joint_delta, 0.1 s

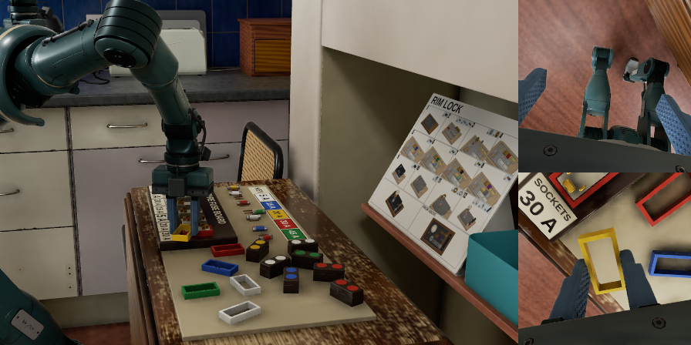R joints 30 113 -65 134 81 -53 3, 221 -423 822, -1 0 -100, 45 -89 0, 31. L joints 121 50 -89 126 -59 98 -102, 311 167 1076, 0 0 -100, 0 -100 0, 110. Torso joints 346. Base. Camera -701 -1288 1294, 77 57 -27, 60 -80 1

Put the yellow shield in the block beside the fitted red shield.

R511479539501517454604498 B500500500
